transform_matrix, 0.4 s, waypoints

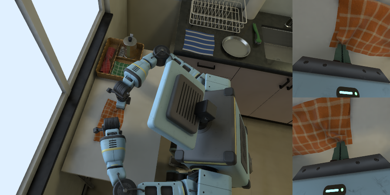R 535 -150 25, 0 0 -100, -1 -100 0, 2. L 534 54 25, 0 -1 -100, -1 -100 1, 2. Base. Camera 368 420 1183, 3 -50 -87, -98 -19 7
right matrix: 1.000 -0.007 0.000 0.535 -0.007 -1.000 -0.001 -0.150 0.000 0.001 -1.000 0.025; gripper: 0.002
left matrix: 1.000 -0.007 -0.001 0.534 -0.007 -1.000 -0.006 0.054 -0.001 0.006 -1.000 0.025; gripper: 0.002
base: 0.000 0.000 0.000

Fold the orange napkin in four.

right matrix: 1.000 -0.008 0.000 0.535 -0.008 -1.000 -0.001 -0.151 0.000 0.001 -1.000 0.025; gripper: 0.012
left matrix: 1.000 -0.007 -0.001 0.534 -0.007 -1.000 -0.005 0.055 -0.001 0.005 -1.000 0.025; gripper: 0.012
